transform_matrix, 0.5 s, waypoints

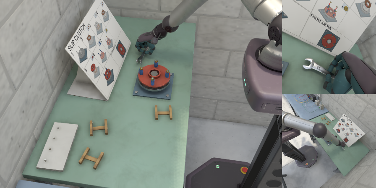R 548 -389 880, 4 -1 -100, 95 -30 4, 2, tips 17 35 106, 19 57 107, 7 45 63, -10 43 56, -22 42 51. Base. Camera 360 815 1875, 12 -68 -73, -99 -17 0
matrix: 0.305 0.952 0.038 0.548 0.952 -0.304 -0.015 -0.389 -0.003 0.041 -0.999 0.880; gripper: 0.002; thumb: 0.017 0.035 0.106; index: 0.019 0.057 0.107; middle: 0.007 0.045 0.063; ring: -0.010 0.043 0.056; little: -0.022 0.042 0.051
base: 0.000 0.000 0.000

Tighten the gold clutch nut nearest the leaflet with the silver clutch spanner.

matrix: 0.263 0.965 0.018 0.551 0.965 -0.262 -0.016 -0.384 -0.010 0.021 -1.000 0.888; gripper: 0.000; thumb: 0.018 0.039 0.103; index: 0.019 0.053 0.106; ring: -0.011 0.043 0.057
